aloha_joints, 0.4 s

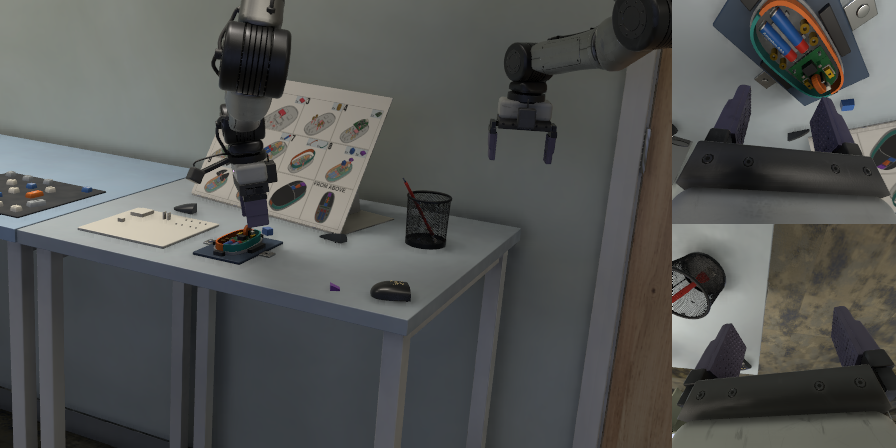R joints -57 7 2 133 5 -76 29, 55 -265 197, 0 0 -100, -43 -90 0, 94. L joints -32 14 -11 104 17 -69 92, 152 222 72, -2 -17 -99, 99 -15 0, 65. Torso joints 701. Base. Camera -1479 734 542, 89 -37 -27, -36 -93 6
[-0.567, 0.247, -0.184, 1.819, 0.293, -1.204, 1.605, 0.69, -0.989, 0.117, 0.032, 2.318, 0.090, -1.331, 0.507, 1.00, 0.701, 0.000, 0.000, 0.000]

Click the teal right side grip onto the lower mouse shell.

[-0.504, 0.385, -0.401, 1.811, 0.149, -1.198, 1.351, 1.00, -0.989, 0.117, 0.032, 2.318, 0.090, -1.331, 0.508, 1.00, 0.701, 0.000, 0.000, 0.000]
